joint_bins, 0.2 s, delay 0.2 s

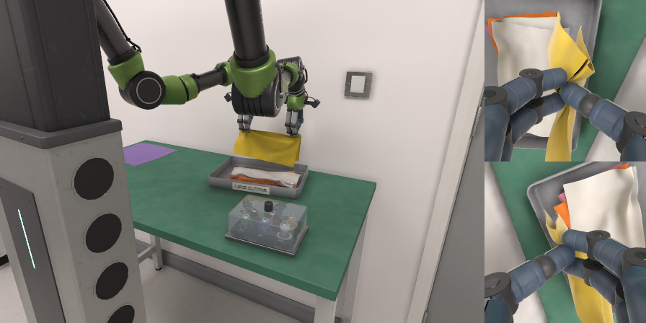R joints -13 23 78 -10 -62 -164, 667 -109 174, 0 0 -100, -100 2 0, 0, tips 0 -1 141, 12 6 144, -12 2 143. L joints -19 19 84 -21 -69 -147, 626 70 174, 0 0 -100, 98 22 0, 0, tips 0 5 142, 12 -7 145, -12 -6 144. Torso joints 758. Base. Camera -356 -534 469, 79 50 -35, 54 -84 0

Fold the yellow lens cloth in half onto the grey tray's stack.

128 128 128 128 128 128 0 128 128 128 128 128 128 128 128 128 128 128 128 128 128 128 0 128 128 128 128 128 128 128 128 128 128 128 128 128
